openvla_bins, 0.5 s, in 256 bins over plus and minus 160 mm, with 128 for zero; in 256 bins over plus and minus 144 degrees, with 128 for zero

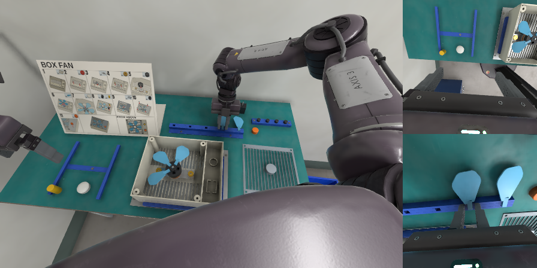R 93 -35 746, -4 78 62, 99 9 -5, 21. L -381 46 383, 0 53 85, 99 10 -6, 110. Base. Camera 648, 0 -53 -85

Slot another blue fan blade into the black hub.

128 125 123 128 128 128 0 128 128 128 128 128 128 255 128 128 128
